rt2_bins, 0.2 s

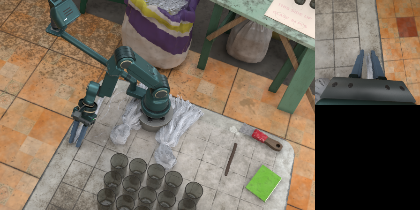R 236 -227 16, 53 -9 -84, -17 -98 0, 21. Camera 980 205 1538, -56 -11 -82, -35 93 11

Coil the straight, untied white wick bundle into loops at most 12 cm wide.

0 122 129 128 128 128 128 189
